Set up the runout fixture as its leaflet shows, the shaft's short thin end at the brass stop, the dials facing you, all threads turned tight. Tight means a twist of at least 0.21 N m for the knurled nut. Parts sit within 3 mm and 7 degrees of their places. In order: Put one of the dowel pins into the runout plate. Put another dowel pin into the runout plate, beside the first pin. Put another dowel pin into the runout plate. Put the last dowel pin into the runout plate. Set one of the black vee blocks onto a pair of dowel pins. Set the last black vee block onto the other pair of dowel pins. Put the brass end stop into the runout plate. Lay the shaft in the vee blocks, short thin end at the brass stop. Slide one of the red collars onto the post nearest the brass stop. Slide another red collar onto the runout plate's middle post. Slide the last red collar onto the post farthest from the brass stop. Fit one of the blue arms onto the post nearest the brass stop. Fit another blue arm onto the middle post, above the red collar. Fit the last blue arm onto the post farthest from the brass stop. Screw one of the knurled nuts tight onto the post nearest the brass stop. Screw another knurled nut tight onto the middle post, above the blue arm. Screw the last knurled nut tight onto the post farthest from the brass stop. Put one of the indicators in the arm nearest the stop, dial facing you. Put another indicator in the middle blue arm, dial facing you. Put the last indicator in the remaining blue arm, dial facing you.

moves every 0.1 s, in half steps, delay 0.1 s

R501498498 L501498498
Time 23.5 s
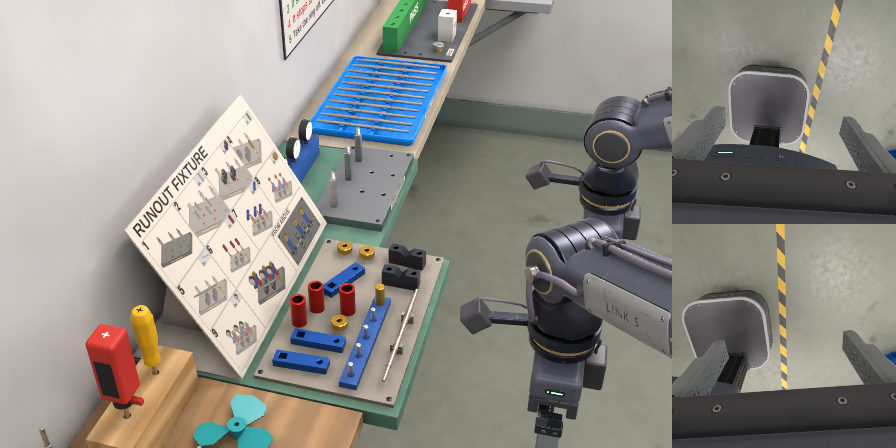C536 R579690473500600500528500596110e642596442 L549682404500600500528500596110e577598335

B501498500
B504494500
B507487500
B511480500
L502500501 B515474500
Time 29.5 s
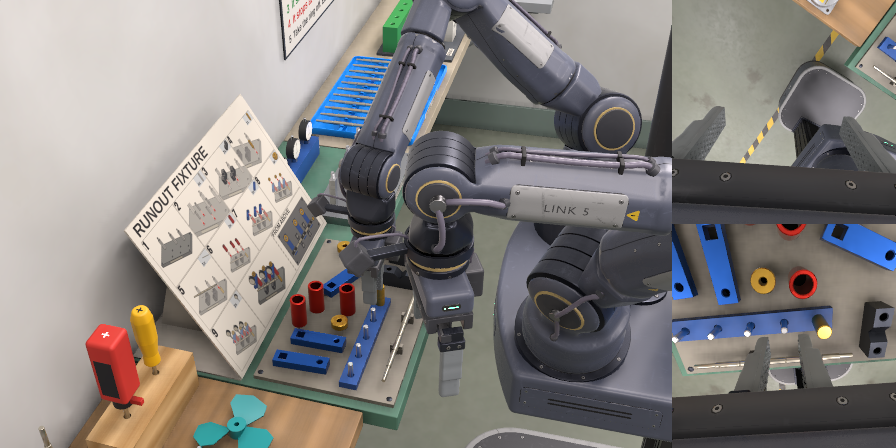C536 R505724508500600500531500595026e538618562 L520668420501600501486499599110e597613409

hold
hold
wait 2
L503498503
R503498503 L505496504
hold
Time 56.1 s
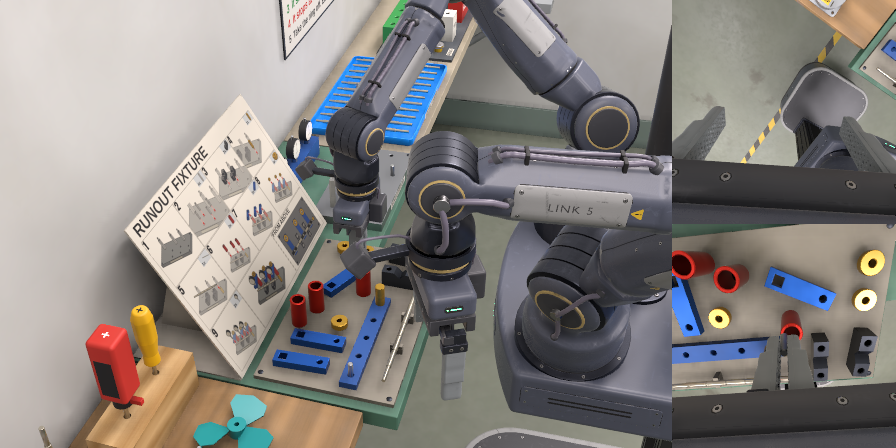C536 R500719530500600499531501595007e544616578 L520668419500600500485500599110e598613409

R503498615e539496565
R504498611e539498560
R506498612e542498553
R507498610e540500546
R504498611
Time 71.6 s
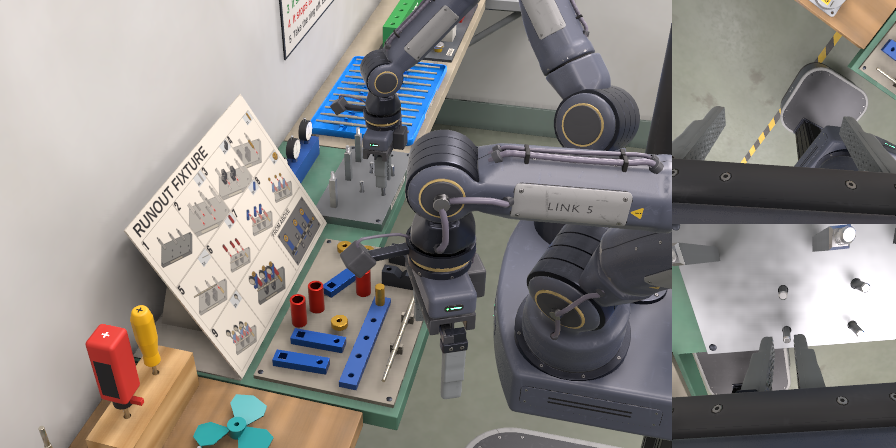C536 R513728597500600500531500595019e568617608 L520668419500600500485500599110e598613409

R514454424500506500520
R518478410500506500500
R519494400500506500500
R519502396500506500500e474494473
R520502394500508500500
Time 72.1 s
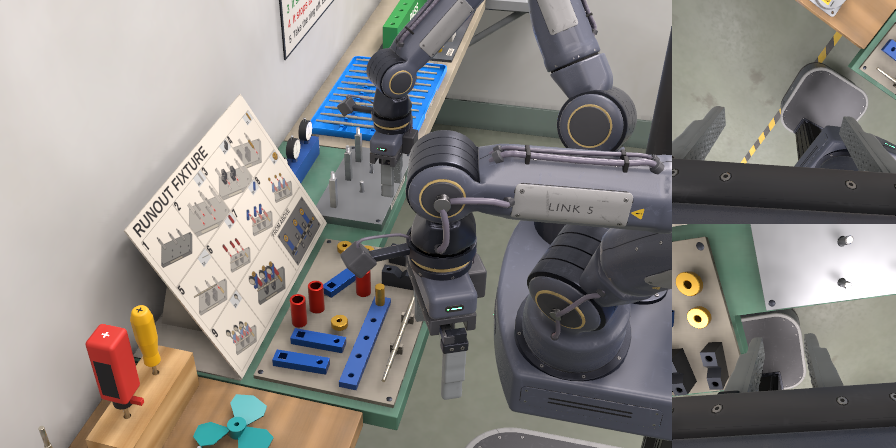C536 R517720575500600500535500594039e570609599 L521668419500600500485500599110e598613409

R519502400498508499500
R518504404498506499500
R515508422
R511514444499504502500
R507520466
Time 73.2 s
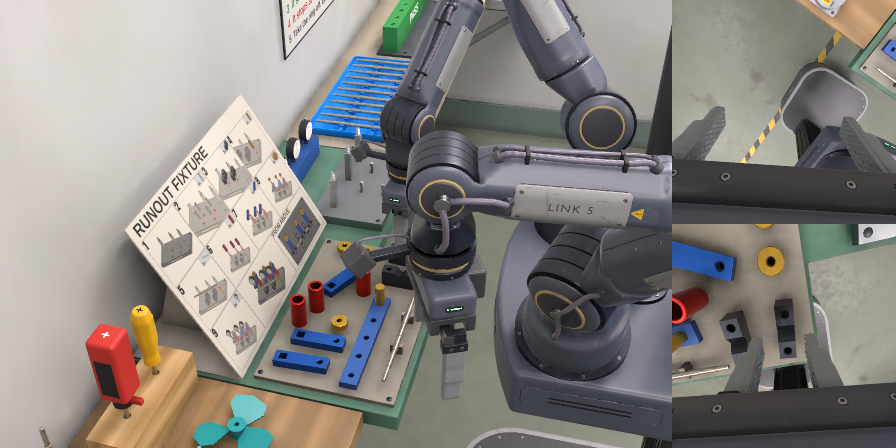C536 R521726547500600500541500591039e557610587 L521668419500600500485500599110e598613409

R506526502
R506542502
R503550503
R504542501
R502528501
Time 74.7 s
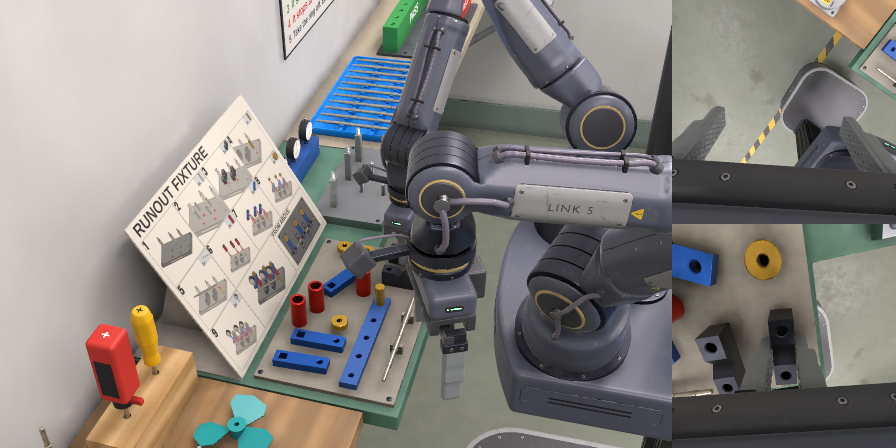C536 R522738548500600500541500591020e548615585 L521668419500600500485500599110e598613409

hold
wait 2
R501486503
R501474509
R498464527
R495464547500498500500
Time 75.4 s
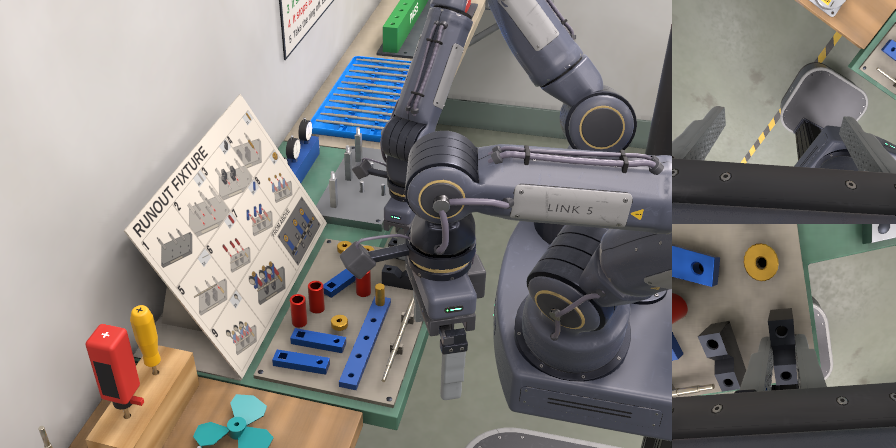C536 R522735549500600500541500591020e550614586 L520668419500600500485500599110e598613409

R491470574500496500500
R490480591500496500500
R488484603500496500500
R486484608500496500500
R488482609500494500500
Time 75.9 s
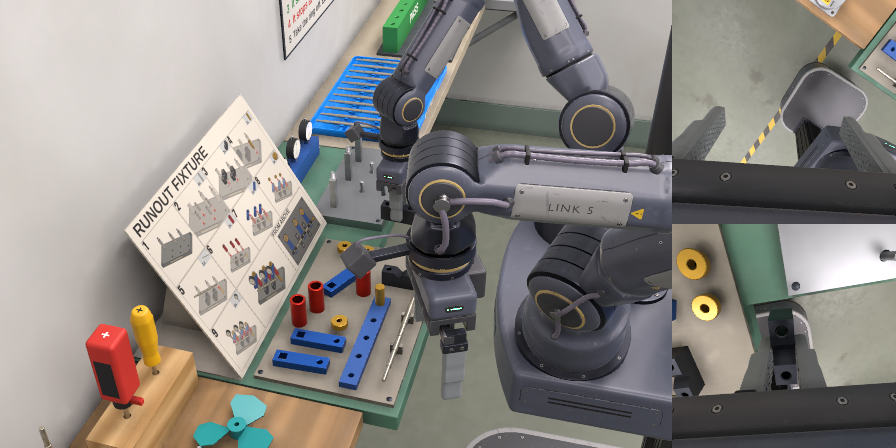C536 R519729569500600499538500593020e563612597 L521668419500600500485500599110e598613409

R488482609
R486482613502494501500e535510537
R487484611502494501500
R488484607500496500500
R489486594500496500500
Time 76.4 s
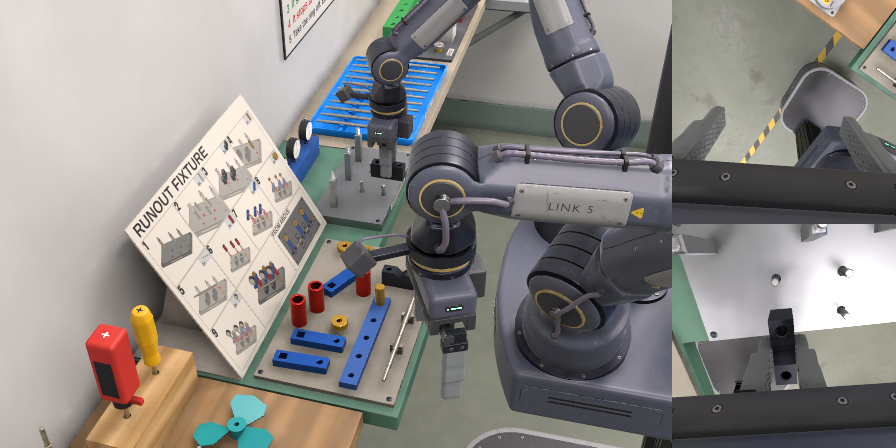C536 R516724602500600499533501594020e573613607 L521668419500600500485500599110e598613409

R491492578502496501500
R494500560
R496512533
R499518514500498500500
R501514503
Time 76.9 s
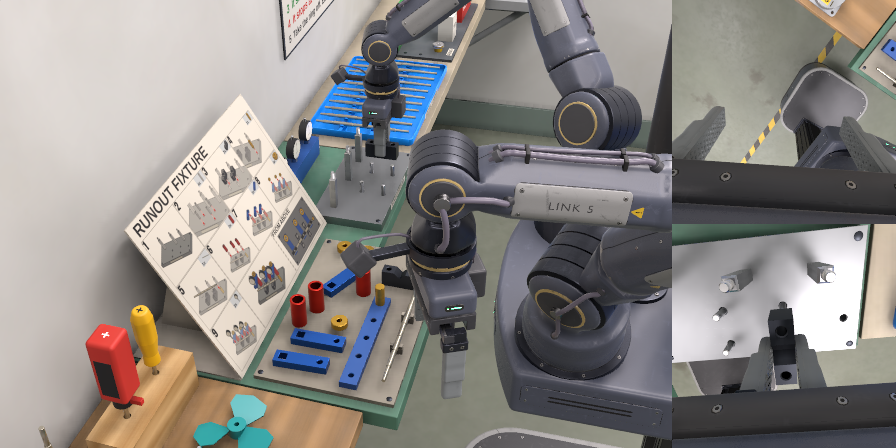C536 R514725618501600500531500595020e575617612 L521668419500600500485500599110e598613409

hold
hold
hold
R501504498502502501500
R501514498
R501520498
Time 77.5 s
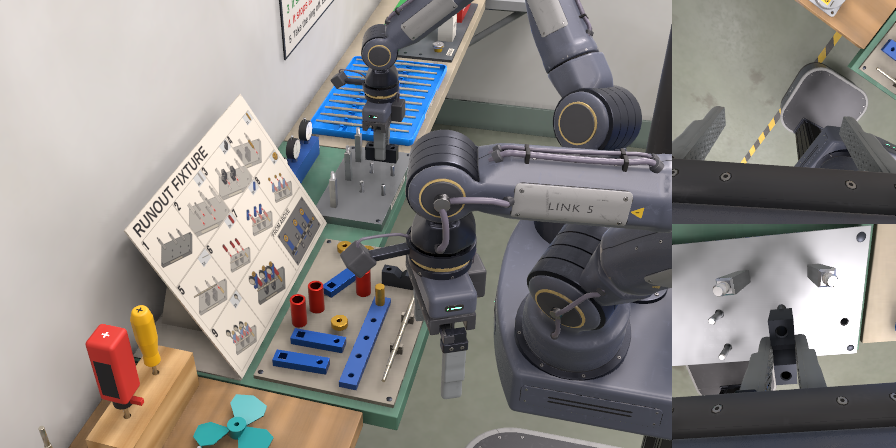C536 R514727618501600500531500595020e573618613 L521668419500600500485500599110e598613409

R503520499
R503520499
R501518498
R501518498
R502514501
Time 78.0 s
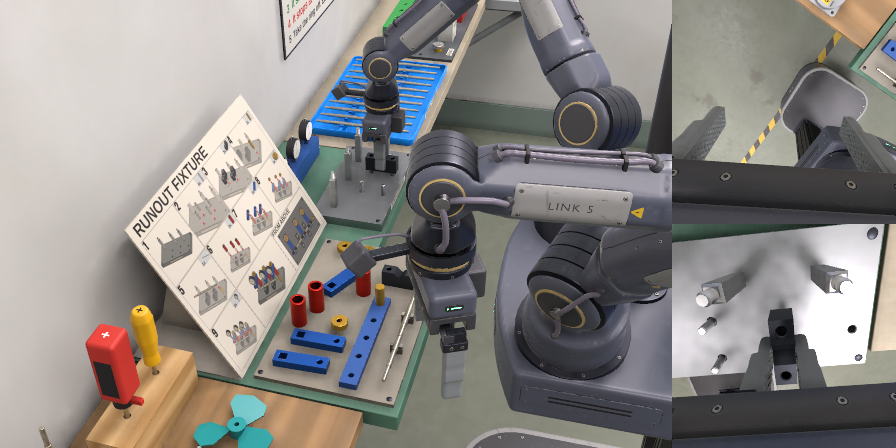C536 R514733618501600500531500595020e571621614 L521668419500600500485500599110e598613409

R502508501
hold
R503500499
hold
hold
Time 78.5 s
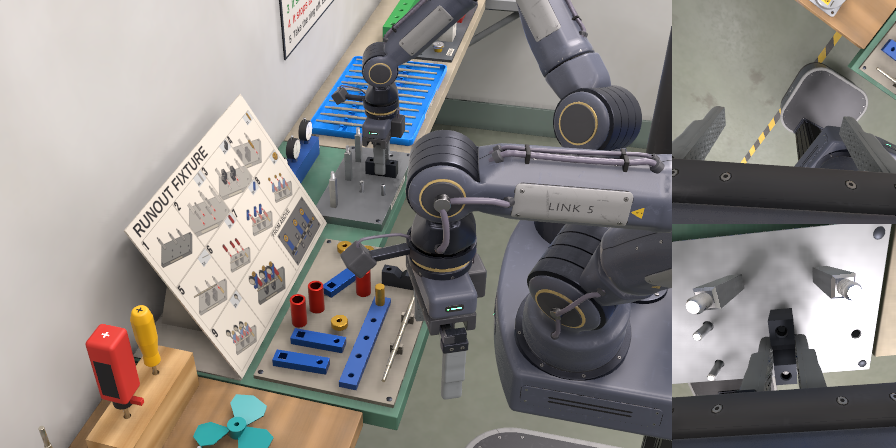C536 R514735618500600500531500595020e570622615 L521668419500600500485500599110e598613409

R503498499
R503498499500500500510
R503498499500500500509
hold
hold
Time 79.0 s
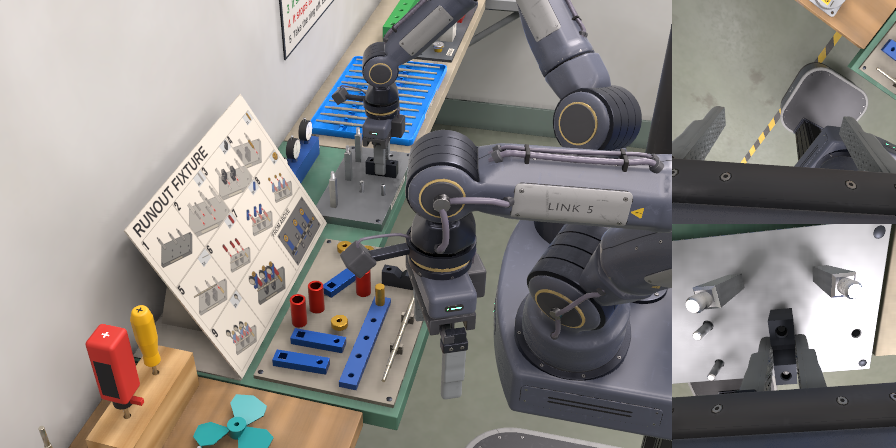C536 R514735618500600500531500595020e570622615 L521668419500600500485500599110e598613409

hold
R500498500
R500496500
R500486500
R503472499
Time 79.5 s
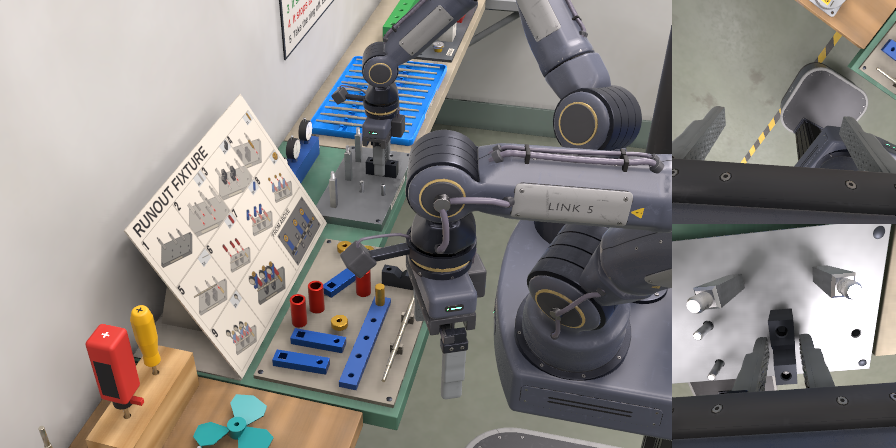C536 R514735618501600500531500595029e570622615 L521668419500600500485500599110e598613409

R504450491e526476489
R504432480e533466481
R505434455e526462472
R503448431500500500509e517464468
R507474415e505474472
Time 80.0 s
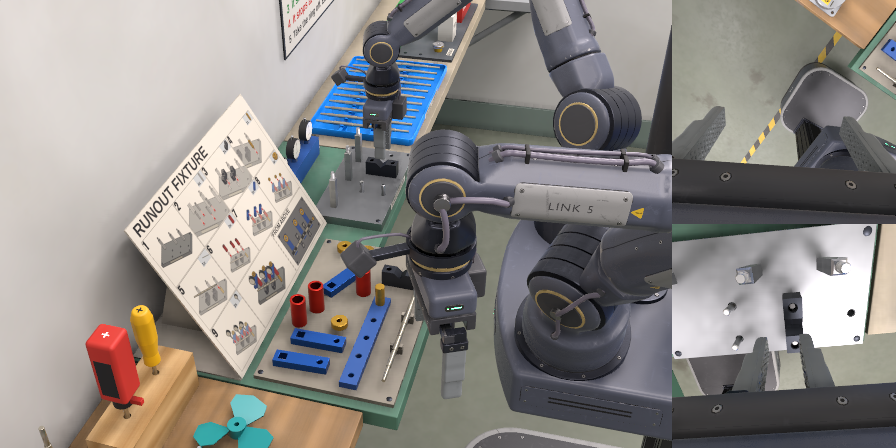C536 R514722613500600500531500595029e576615610 L521668419500600500485500599110e598613409

R507492404e492482476
R508500398
R507502393500502500500
R509504394
R509504394
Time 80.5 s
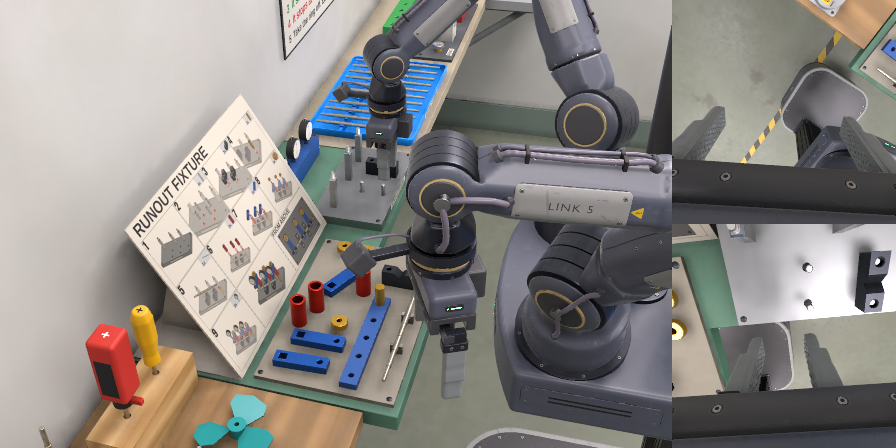C536 R515719587500600501531499595038e573610603 L521668419500600500485500599110e598613409

R509504394
R507504393
R507504393e457504466
R509504394497502501500e456506464
R508504402
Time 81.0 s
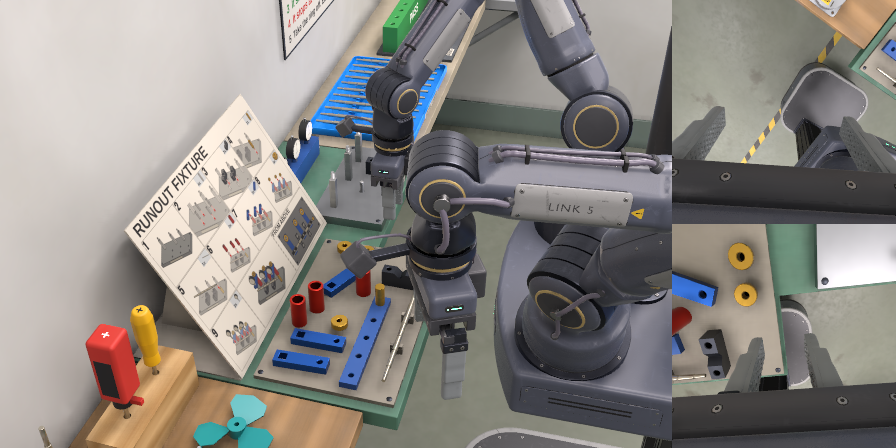C536 R516720557500600501532499595038e562609593 L521668419500600500485500599110e598613409

R508504407
R506508423500500500500
R505514444
R505520470
R502522488
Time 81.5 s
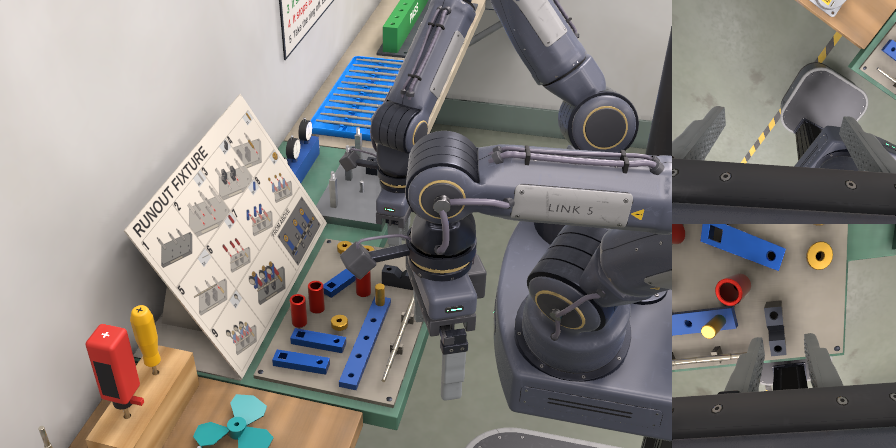C536 R517723535500600501533499594038e551611582 L520668419500600500485500599110e598613409

R503516499
R502504501
hold
hold
R502512501
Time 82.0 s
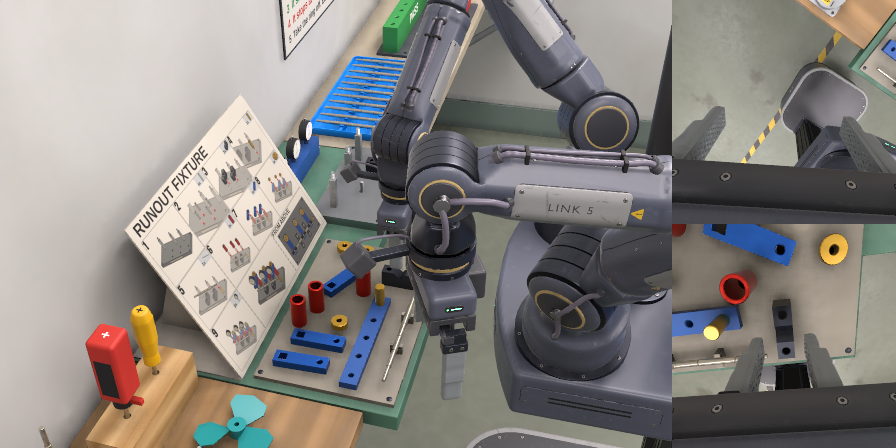C536 R518726534500600500533500594038e549612580 L521668419500600500485500599110e598613409

R504528500
R504544500498498499500
R504550501
R501542503e473522492
R502526501e482516495
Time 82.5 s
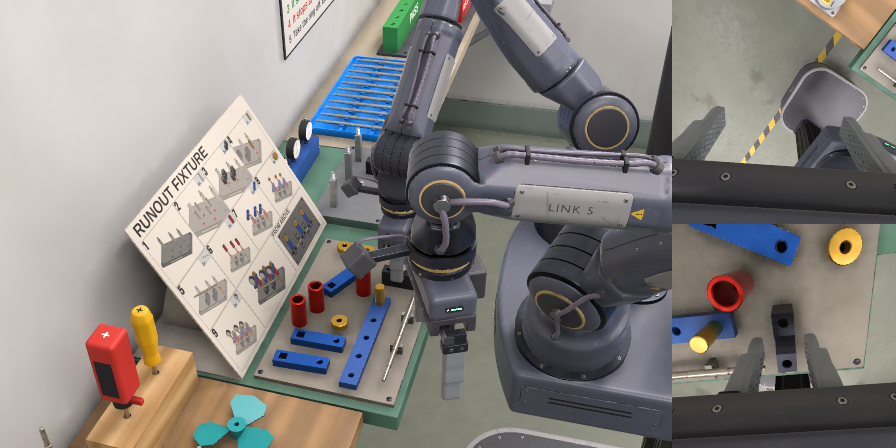C536 R518734533500600500532500595038e543616578 L520668419500600500485500599110e598613409

R502512501e492508499
hold
hold
R501498503499500502462
hold
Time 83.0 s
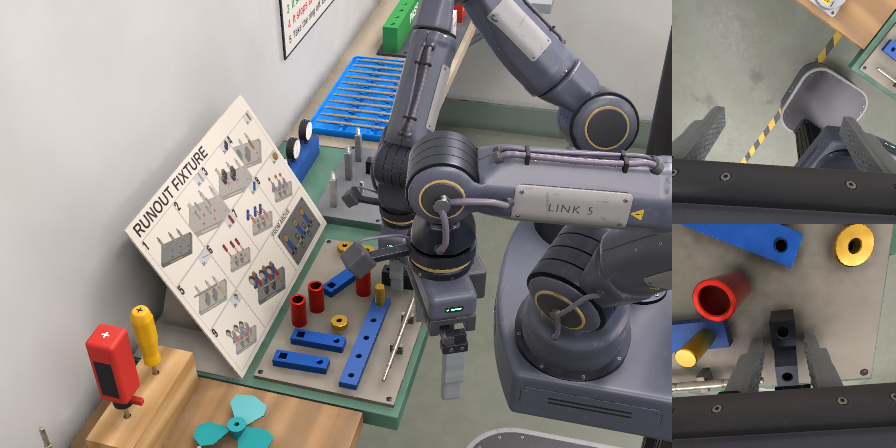C536 R518738533500600500532500595038e541618577 L520668419500600500485500599110e598613409

R504500501
hold
hold
hold
hold
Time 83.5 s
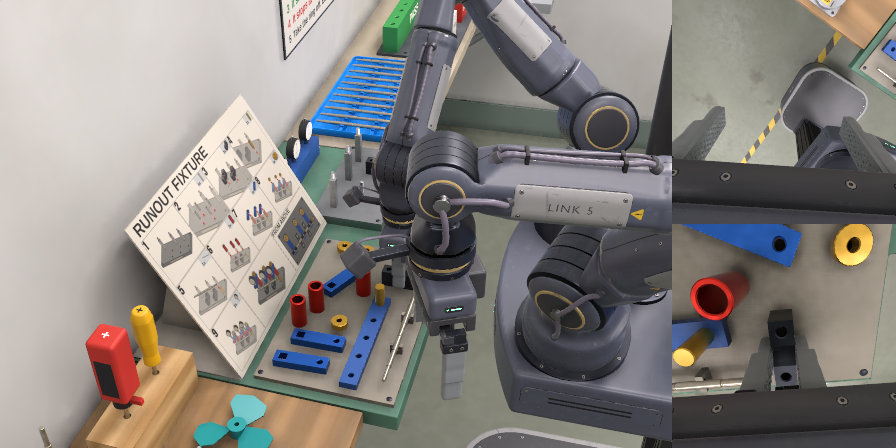C536 R518738533500600499532501595020e541618577 L520668419500600500485500599110e598613409

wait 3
R501486503
R499474508
R497464525
R495462545
R490470569
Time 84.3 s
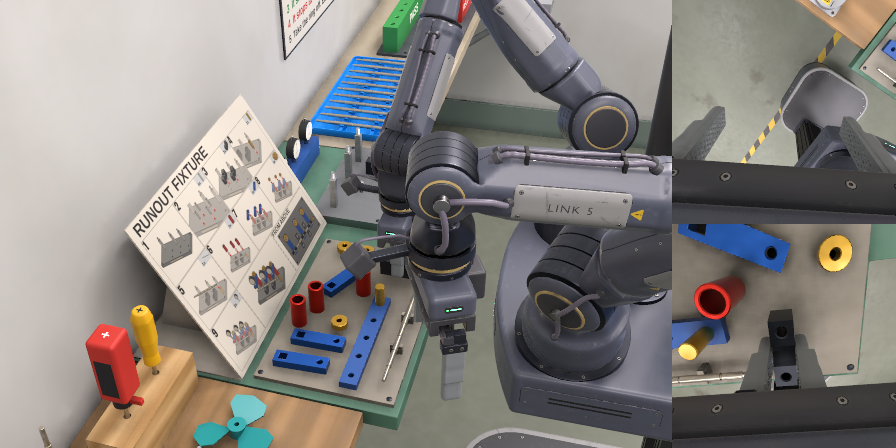C536 R517733537500600499532501595020e545616580 L520668419500600500485500599110e598613409

R487480589
R485484599500498500500
R485482606
R484482607e545500554
R485484606e541504548
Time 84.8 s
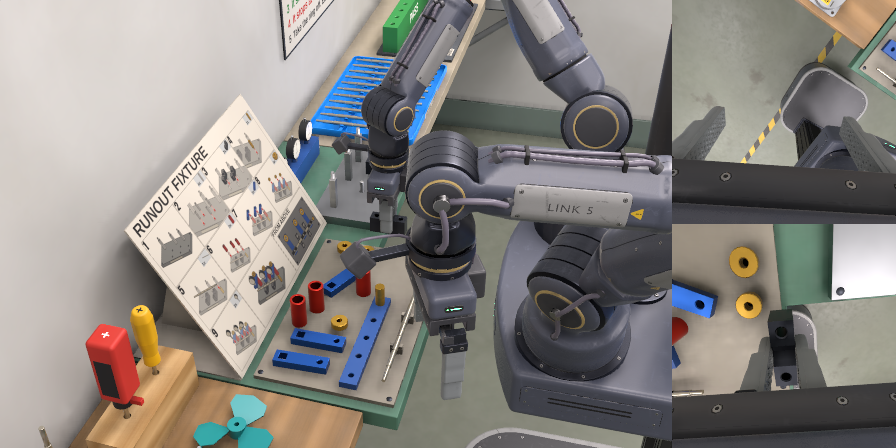C536 R514728559500600499531501595020e557613594 L520668419500600500485500599110e598613409

R484484607e540504541
R485482606502500501500e536504535
R485482599
R485486593
R490494575
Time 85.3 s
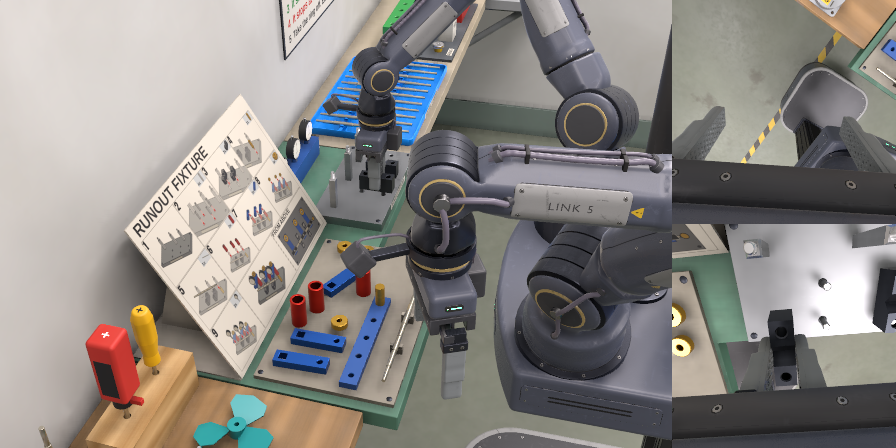C536 R509724590500600499531501595020e567615605 L521668419500600500485500599110e598613409

R493502555
R497512531500498500500
R499518514
R501512503
hold
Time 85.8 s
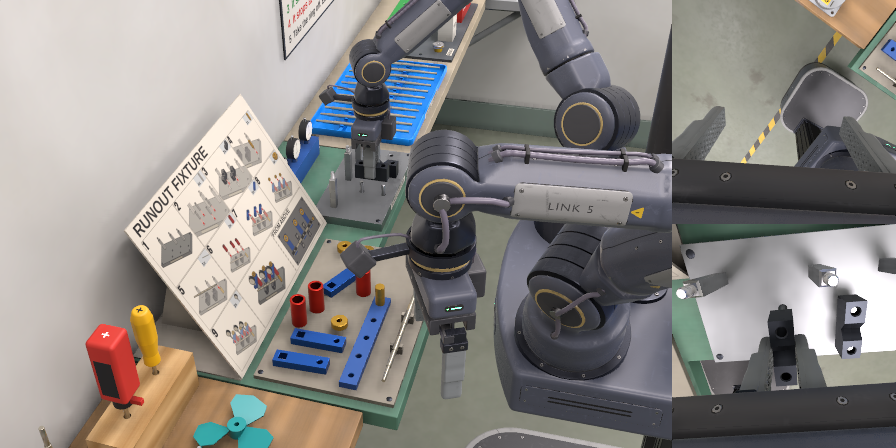C536 R508727601500600499530501595020e568618609 L520668419500600500485500599110e598613409

hold
hold
R503506499502500501500
R503514499
R500520500
R500522500500502500500
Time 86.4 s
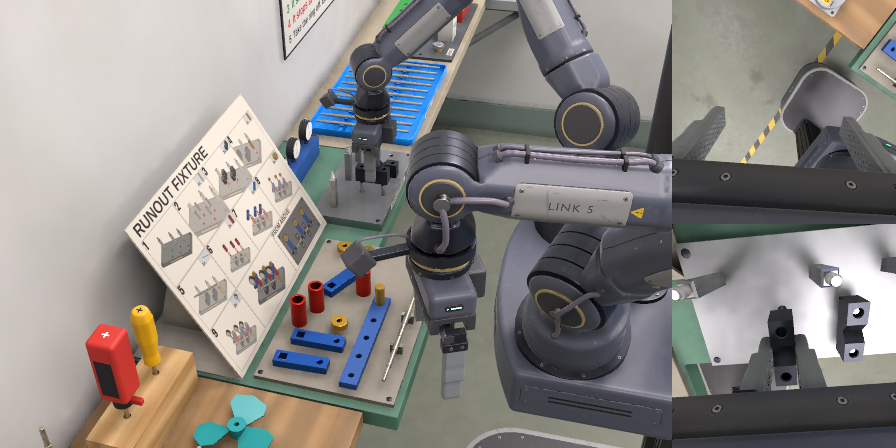C536 R508728601500600500530500595020e567618610 L521668419500600500485500599110e598613409

R503520499
R503518499
R503518499
R502516501
R502508501
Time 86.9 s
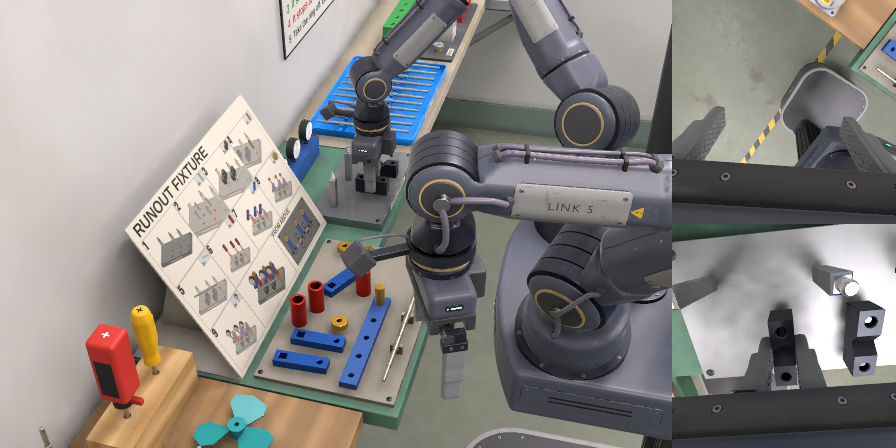C536 R508735601500600500531500595020e563622610 L521668419500600500485500599110e598613409

hold
hold
R502500501
R502500501500500500510
R502500501500500500509
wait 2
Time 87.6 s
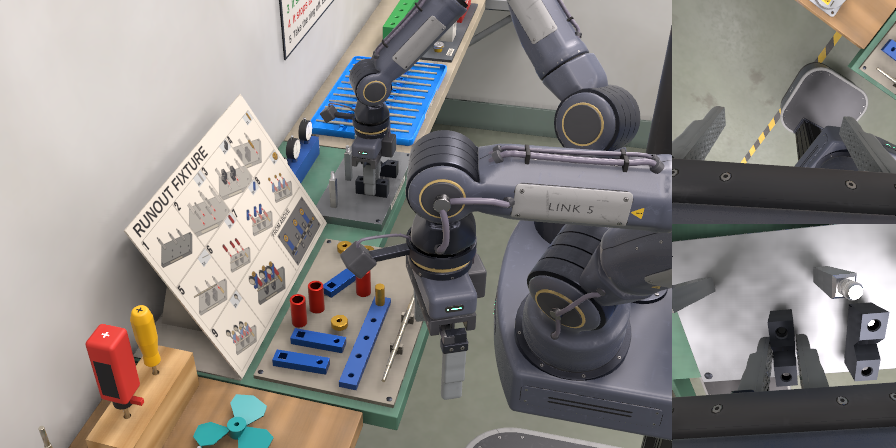C536 R508736601500600500531500595029e563622611 L521668419500600500485500599110e598613409

R501496498
R503486499
R503472499
R503450493
R501430481e532468484
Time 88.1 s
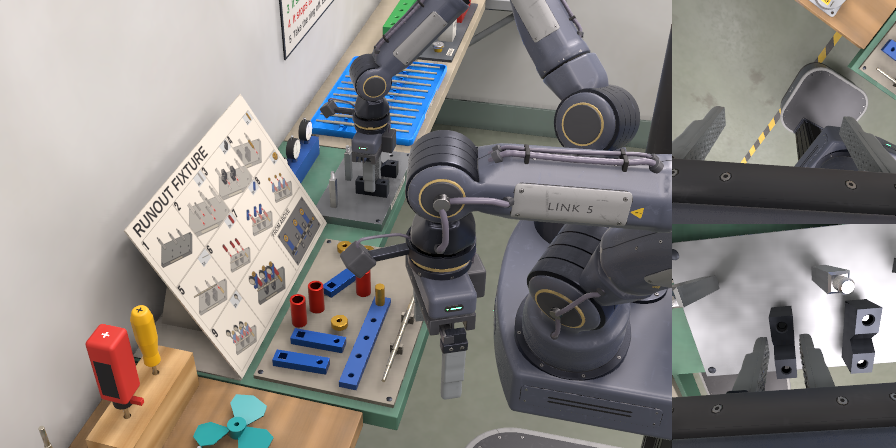C536 R508732600500600500531500595029e564621610 L520668419500600500485500599110e598613409

R501430458e528468479
R502444434500500500505e513472473
R502466413e495478470
R504486403e479488470
R503498398
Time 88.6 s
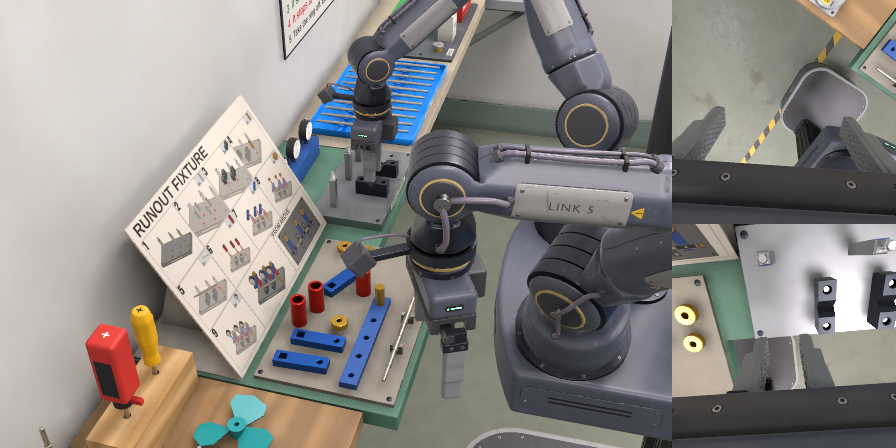C536 R508718584500600500531500595030e569613604 L521668419500600500485500599110e598613409

R502500396
R503500392
R503500392
R505500394
R504500396e457506455
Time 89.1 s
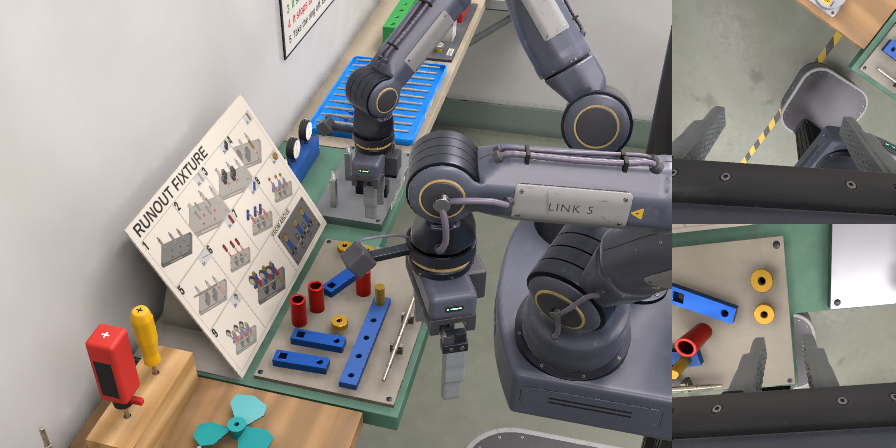C536 R508718556500600501531499595034e559612594 L521668419500600500485500599110e598613409

R504500396e456510453
R504500396e456510447
R504500403
R503500409
R503506426
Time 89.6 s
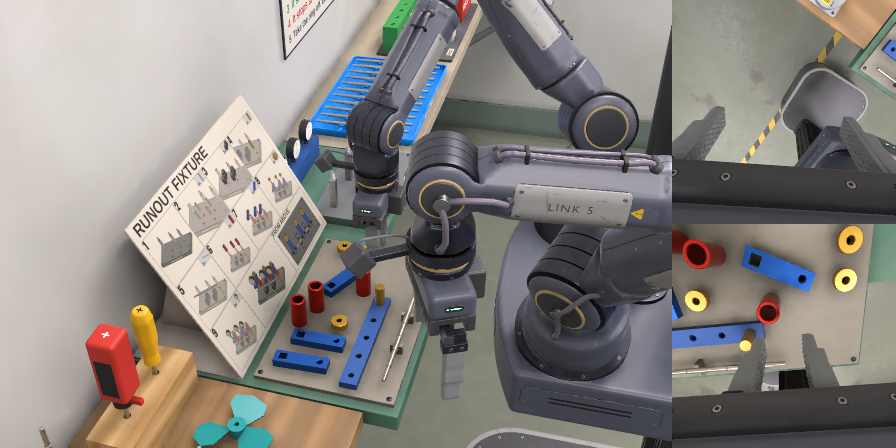C536 R508719528500600501531499595034e547613580 L520668419500600500485500599110e598613409

R503512448
R501518470
R502522488
R503514499
R502504501
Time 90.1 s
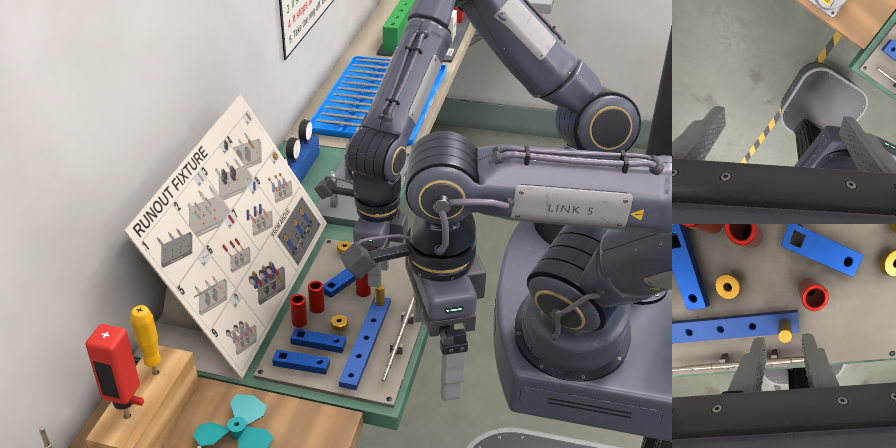C536 R508723518500600500531500595034e541616571 L520668419500600500485500599110e598613409

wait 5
R503498503
hold
hold
R502500501
R502502501
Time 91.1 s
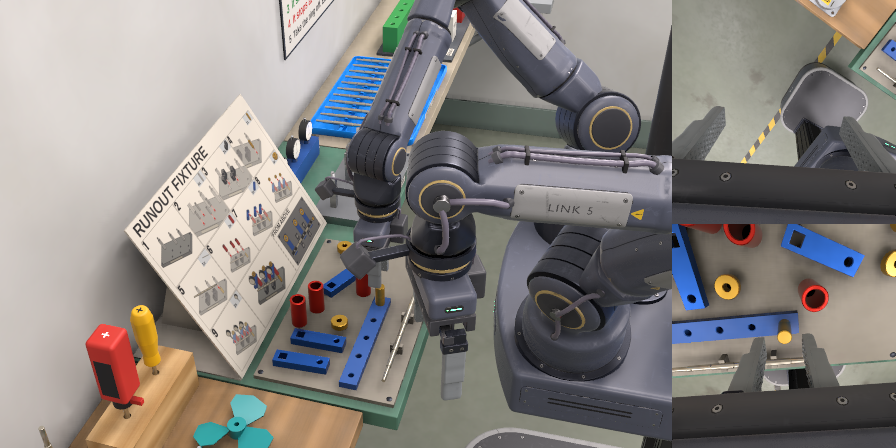C536 R508723518500600500531500595034e541616571 L520668419500600500485500599110e598613409

R504510501
R506520502500498500500
R504532501
R502538501
R502532501e482518495
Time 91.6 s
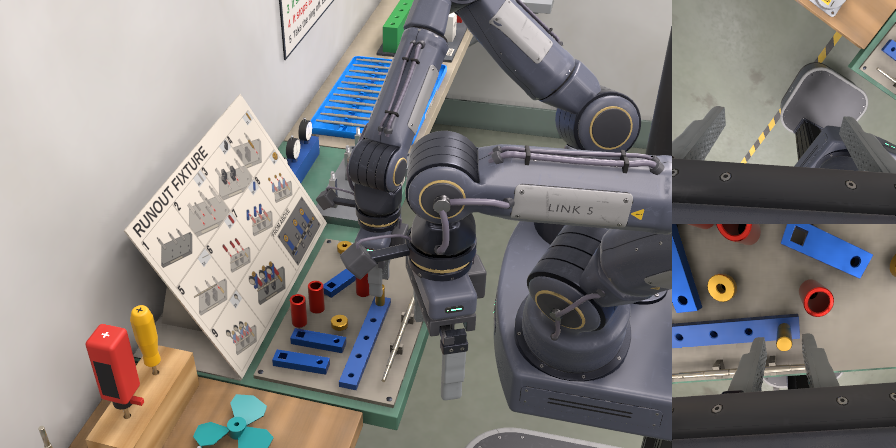C536 R508729518500600500530500595034e539618569 L520668419500600500485500599110e598613409

R502522501
hold
R504502501
hold
R502500501500500500466
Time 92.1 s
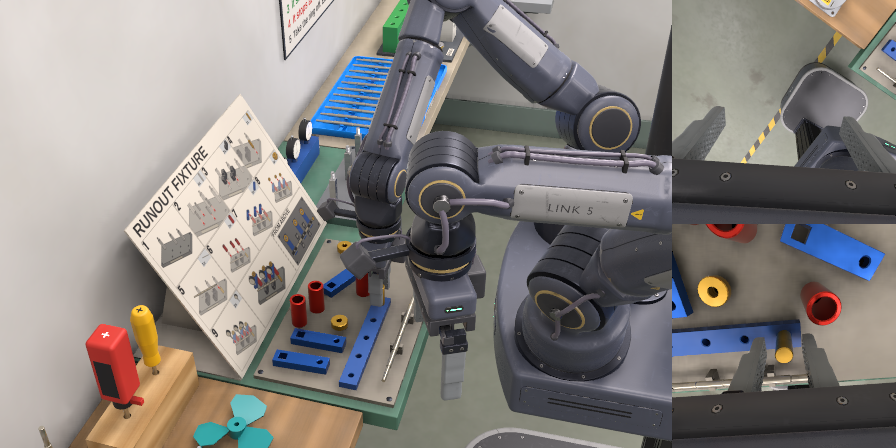C536 R508733518500600500530500595034e536621568 L520668419500600500485500599110e598613409

hold
hold
hold
hold
hold
hold
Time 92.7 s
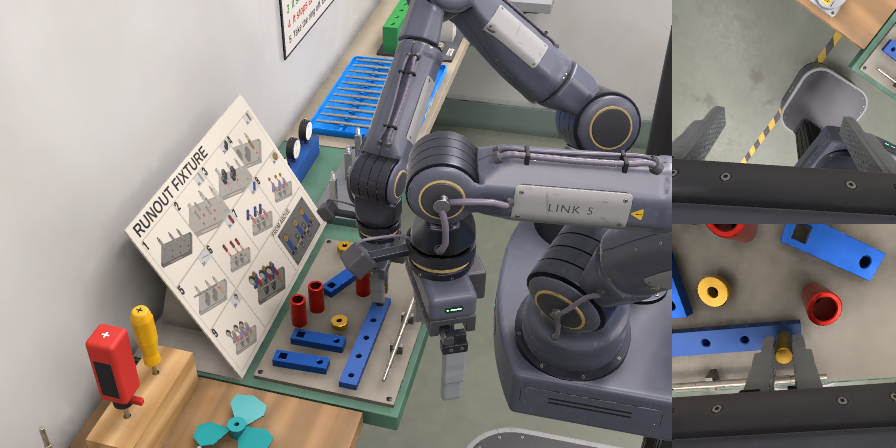C536 R508733518500600500530500595015e536621568 L520668419500600500485500599110e598613409

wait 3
R501486503
R503470503
R504450512
R504434527
R506438552
